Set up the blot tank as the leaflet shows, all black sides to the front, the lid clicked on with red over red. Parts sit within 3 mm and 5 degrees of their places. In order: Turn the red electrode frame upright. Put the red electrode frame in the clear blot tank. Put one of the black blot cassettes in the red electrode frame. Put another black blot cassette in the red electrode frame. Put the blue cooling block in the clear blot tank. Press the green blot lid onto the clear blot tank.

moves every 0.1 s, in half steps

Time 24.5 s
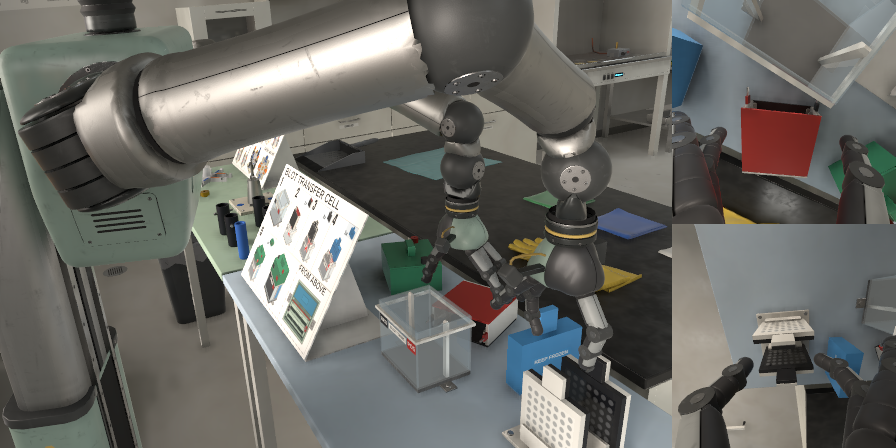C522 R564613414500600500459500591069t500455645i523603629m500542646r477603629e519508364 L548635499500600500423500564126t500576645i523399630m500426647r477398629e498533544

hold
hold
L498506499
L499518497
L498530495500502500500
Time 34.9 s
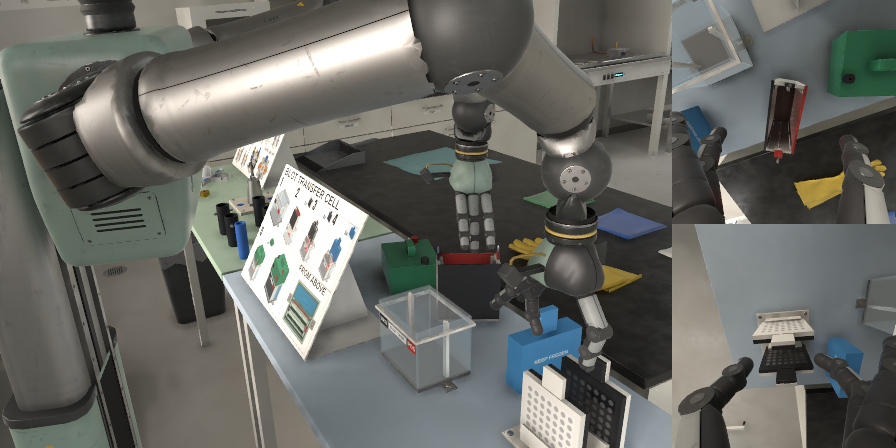C522 R564613414500600500459500591069t500455645i523603629m500542646r477603629e519508364 L554614516497600500504500600126t500575645i523398629m500426647r477397629e495510546

L496506494499514493500
L497502496499506497500
hold
hold
L497498501
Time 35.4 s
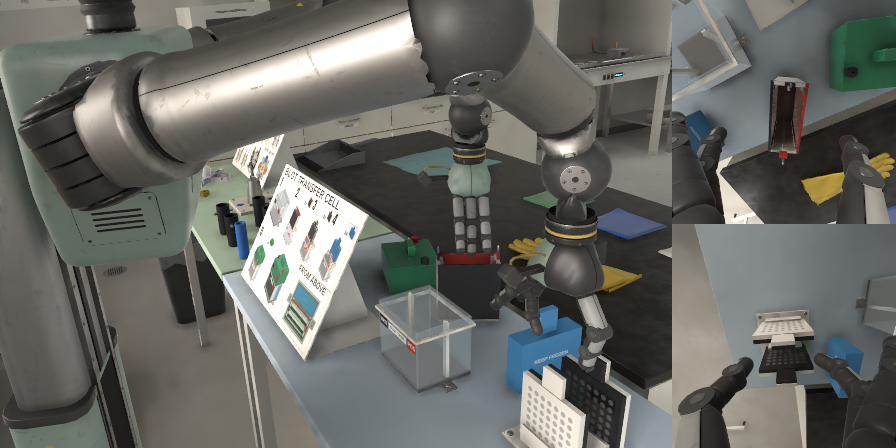C522 R564613414500600500459500591069t500455645i523603629m500542646r477603629e519508364 L554615515499600500511500599126t500575645i523398629m500426647r477397629e494511547

L497500501t500499500m500502500
L497508501t500495500m500505500
L499520502t500492500m500508500
L498530504t500490499m500510499
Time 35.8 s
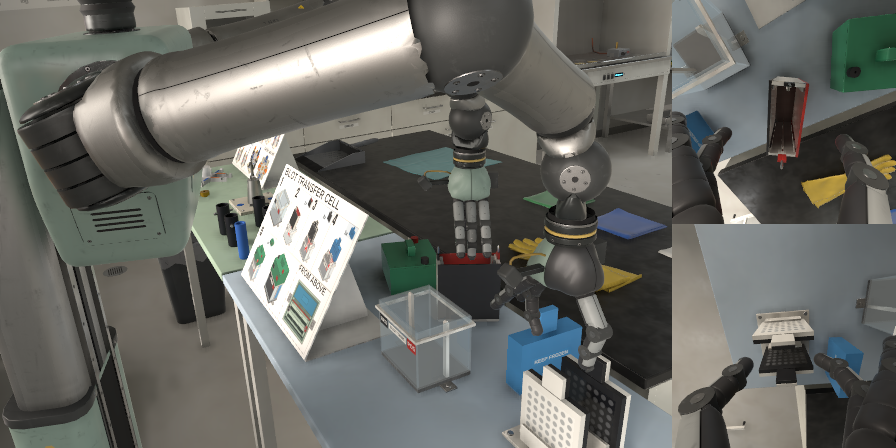C522 R564613414500600500459500591069t500455645i523603629m500542646r477603629e519508364 L554618515499600500511500599118t500569646i523398629m500433647r477397629e494512547

L498538504499502497500t500490499m500510499
L499542502t500492499m500510499
L497542501t500493500m500510500
L497534501t500494500m500511500e510538494
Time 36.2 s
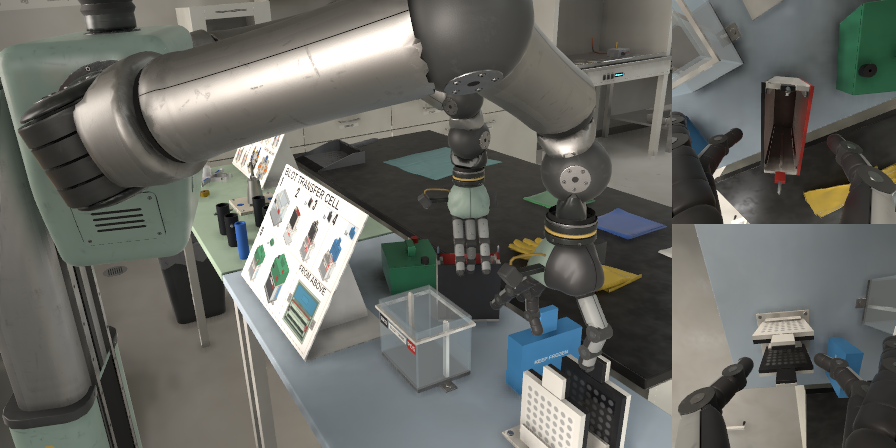C522 R564613414500600500459500591069t500455645i523603629m500542646r477603629e519508364 L554628516500600500512500599096t500559645i523398629m500446646r477397629e496518547

L497524501t500493500m500511500e504532500
L497512501t500493500m500511500e504520497
Lt500492500m500511500
Lt500492500m500512500
